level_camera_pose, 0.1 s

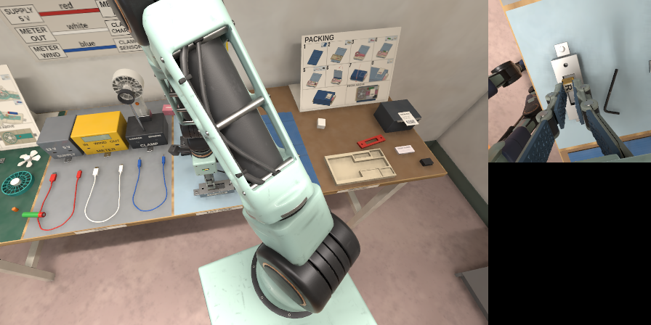R -112 687 386, 0 100 1, -17 -1 98, 13. Base. Camera 755, 0 83 56, 100 0 0
R472672347500600501483499598013 B500500500

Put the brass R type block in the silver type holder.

R472673347499600501483499598000
